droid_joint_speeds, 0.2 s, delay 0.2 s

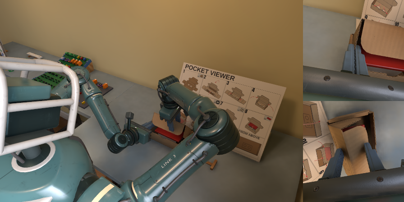R joints 122 27 -116 94 -71 73 -31, 504 -111 114, 17 0 -99, -99 -2 -17, 42. L joints 105 5 -122 119 -156 96 127, 485 -2 73, 96 0 -29, -1 -100 -1, 1. Torso joints 253. Base. Camera -78 -476 744, 62 51 -60, 59 -80 -7

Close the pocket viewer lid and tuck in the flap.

[0.00, 0.00, 0.00, 0.00, 0.00, 0.00, 0.00, 0.62, 0.00, 0.00, 0.00, 0.00, 0.00, 0.00, 0.00, 0.99, 0.000, 0.000, 0.000, 0.00]
